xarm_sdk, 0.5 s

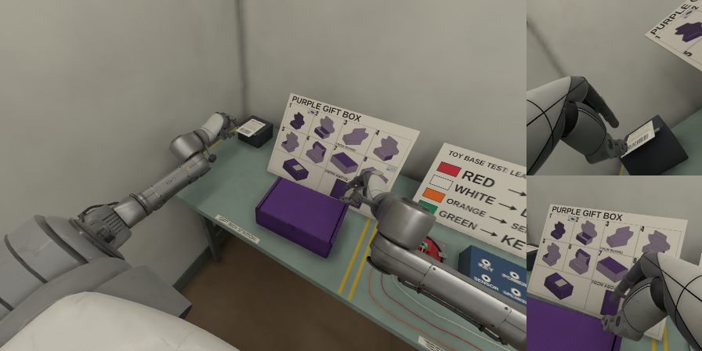R 608 84 146, 16 54 -83, 98 4 21, 11, tips 15 31 134, 16 69 136, 7 47 80, -11 44 71. L 709 564 124, 77 -1 -63, -63 5 -77, 11, tips 15 -31 135, 16 -69 136, 7 -47 80, -11 -44 71. Base. Head 33 46. Camera 122 46 659, 58 38 -72, 54 -84 0
right.set_servo_cartesian([608.1, 84.1, 146.4, 165.8, -31.1, 99.8])
right.set_gripper_position(86)
right.move_thumb(15.4, 31.4, 134.0)
right.move_index(16.3, 69.4, 135.8)
right.move_middle(6.7, 46.8, 80.5)
right.move_ring(-11.1, 43.8, 71.1)
left.set_servo_cartesian([708.8, 563.6, 124.1, -129.3, 2.0, -92.0])
left.set_gripper_position(89)
left.move_thumb(15.3, -31.0, 134.9)
left.move_index(16.3, -69.5, 135.7)
left.move_middle(7.1, -46.7, 79.7)
left.move_ring(-10.6, -43.7, 70.8)
base.move(0.0, 0.0, 0.0)
head.move(33.0, 45.6)

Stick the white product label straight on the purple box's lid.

right.set_servo_cartesian([608.5, 84.0, 146.0, 165.8, -31.1, 99.8])
right.set_gripper_position(82)
right.move_thumb(15.3, 31.3, 133.9)
right.move_index(16.1, 69.4, 135.8)
right.move_middle(6.6, 46.9, 80.7)
right.move_ring(-11.1, 43.8, 71.2)
left.set_servo_cartesian([737.2, 559.8, 80.2, -125.1, 1.7, -92.0])
left.set_gripper_position(92)
left.move_thumb(15.2, -30.3, 135.0)
left.move_index(16.1, -69.4, 135.6)
left.move_middle(7.1, -46.8, 79.9)
left.move_ring(-10.6, -44.1, 70.4)
